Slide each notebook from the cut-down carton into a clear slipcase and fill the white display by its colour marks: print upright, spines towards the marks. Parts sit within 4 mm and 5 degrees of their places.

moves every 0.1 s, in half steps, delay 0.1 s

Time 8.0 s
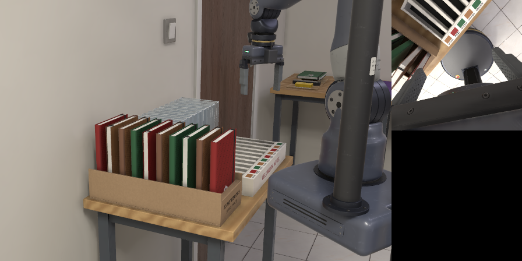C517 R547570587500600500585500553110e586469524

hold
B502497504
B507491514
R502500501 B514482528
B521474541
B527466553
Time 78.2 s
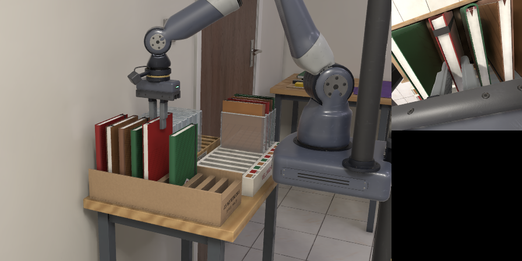C517 R475589566500600500409500542017e544482571

R503376501
R505376507
R505374513
R510380520
R513388529501502502500
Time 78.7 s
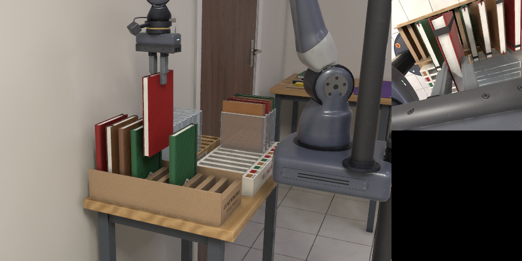C517 R475557567500600500409500542017e557475572

R513420542501510502500
R512450555500520500500
R511476581500540500500
R514490606500556500500
R516498618500564500500
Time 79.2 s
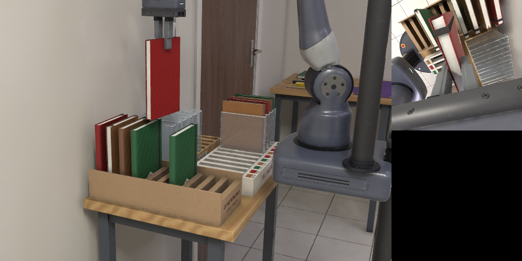C517 R478538581500600500418500557017e563473576

R515498620500566500500
R516498622500566500500
R516498622502566499500
R516496622502566499500
R516498622500566500500
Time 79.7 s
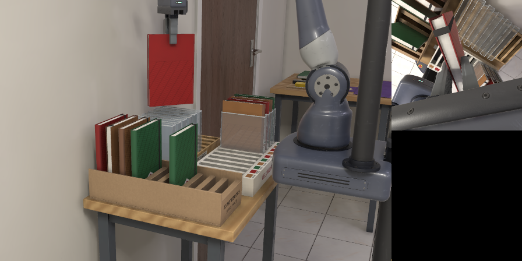C517 R483538613500600500466500594017e562474585

R516502622501566502500
R516510618503562501500
R515522603502554499500
R513534587500546500500
R509536565500534500500
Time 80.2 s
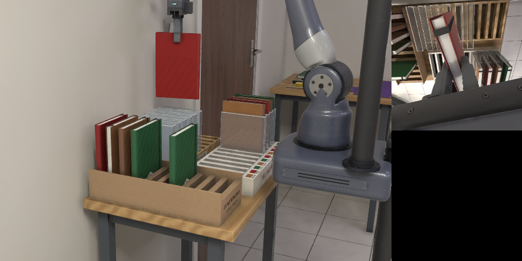C517 R487541645500600500524500597017e557478597

R509532548500524500500
R505516524500512500500
hold
R501496497
hold
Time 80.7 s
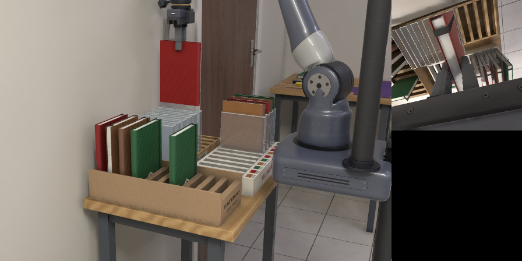C517 R488548656500600500542500591017e554481603

hold
hold
R504496499
hold
R504496499
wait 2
R502510499
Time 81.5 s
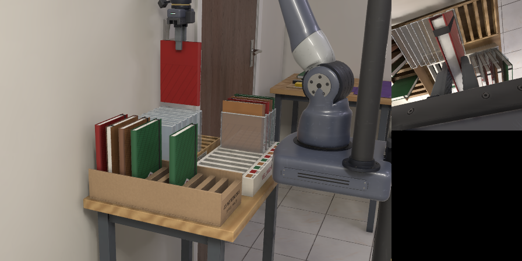C517 R488548656500600500542500591017e554481603

R502520499500502500500
R502522499
R502520499
R502534499
R502550499
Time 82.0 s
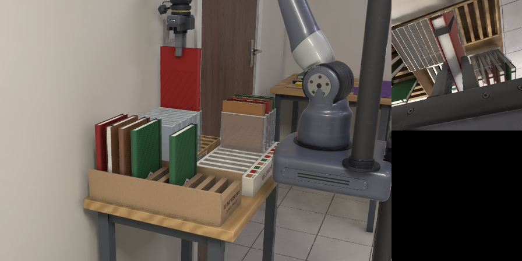C517 R488554656500600500542500591017e554482603

R502568499
R502580499
R502588499
R502588499
R502586499
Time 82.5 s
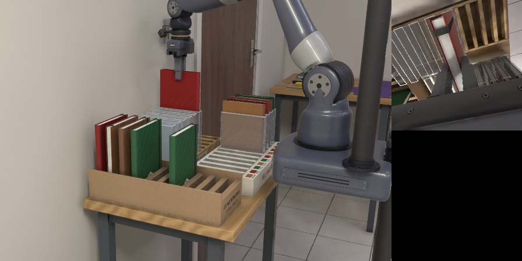C517 R488576656500600500542500591017e550485606

R502580499
R504568499
R504550499
R502530499
R502514499500500500514
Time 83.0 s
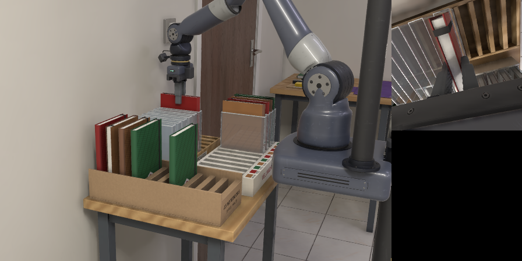C517 R488595656500600500542500591017e544490611

R502504499
hold
hold
hold
hold
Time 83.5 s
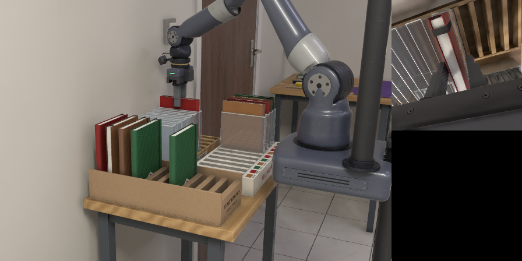C517 R488596656500600500542500591031e544491611

hold
hold
hold
R504510499
R504524499
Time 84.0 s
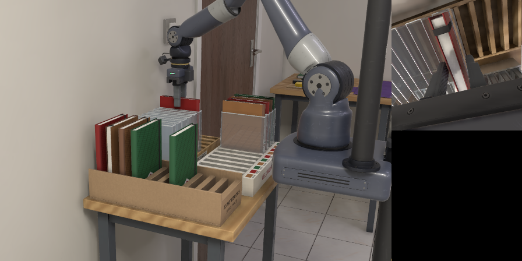C517 R488596656500600500542500591031e544491611

R502534499501500502500
R502536499
R502530499
R502520499500500500490
R502508499
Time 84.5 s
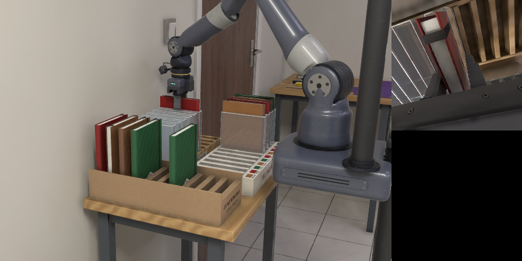C517 R488605656500600500542500591031e541494613

hold
hold
R502496499
R502482499500500500497
R502460499
R504430499
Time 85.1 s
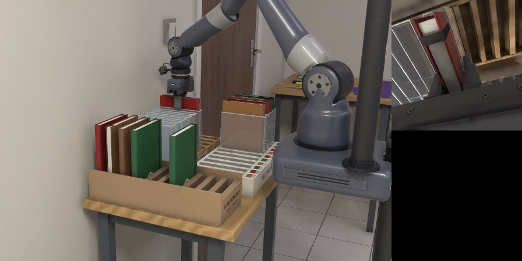C517 R488604656500600500542500591023e541494613

R509410497
R529422487
R555452475
R586478462
R604494453
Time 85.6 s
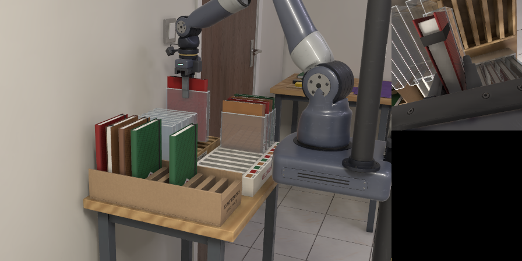C517 R497587652500600500542500591023e551484607

R613500447
R617500448
R619500447
R611500448
R587500459
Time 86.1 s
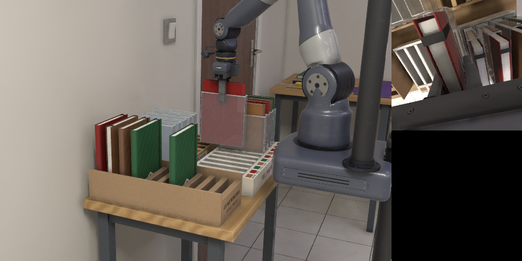C517 R528588637500600500542500591023e570473594

R562500473
R529498487
hold
R500496500
hold
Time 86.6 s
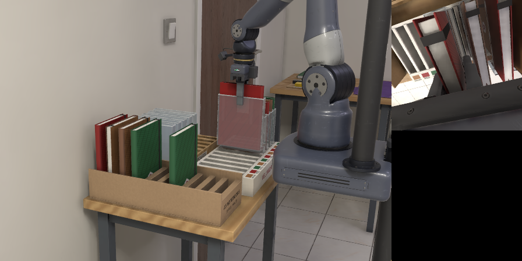C517 R538588632500600500542500591023e579470587

hold
hold
R501498502
R499498503
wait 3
R502508499
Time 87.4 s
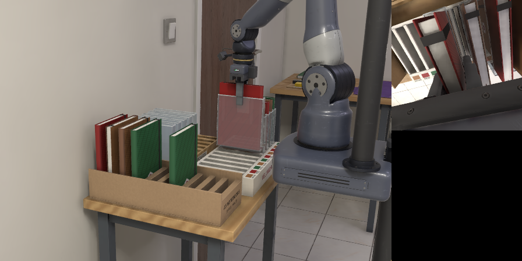C517 R538589632500600500542500591023e579470588

R503520501
R503522501
R500518500
R500526500
R502536499
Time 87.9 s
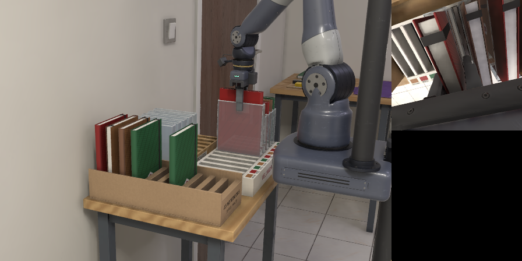C517 R538594632500600500542500591023e576471591

R502542499
R502544499
R500532500
R500516500500500500505
R501504497
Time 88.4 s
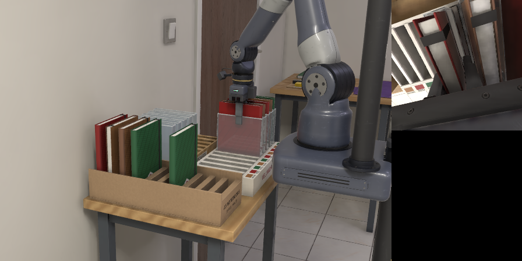C517 R538605632500600500542500591024e569475598

hold
R502500499
hold
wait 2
R500478500
R500450500
